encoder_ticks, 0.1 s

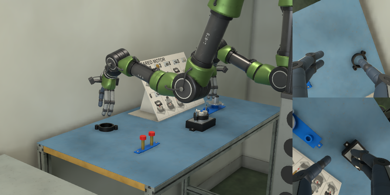R joints 5 -9 118 -21 -76 -148, 445 -291 134, -2 1 -100, -79 62 2, 46, tips 0 -32 145, 12 31 146, -12 31 146. L joints -1 14 90 15 -60 146, 648 198 135, 16 10 -98, 87 -49 9, 79, tips 0 49 146, 12 -48 147, -12 -47 147. Torso joints 768. Base. Camera -541 1368 646, 61 -74 -27, -77 -64 1
2107,1941,3395,1812,1187,364,46,0,-32,145,12,31,146,-12,31,146,2035,2207,3067,2223,1368,3710,79,0,49,146,12,-48,147,-12,-47,147,768,0,0,2048

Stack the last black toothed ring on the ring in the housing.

2144,1983,3361,1754,1146,449,46,0,-32,145,12,31,146,-12,31,146,1990,2312,2882,2196,1417,3821,80,0,49,146,12,-48,147,-12,-48,147,768,0,0,2048
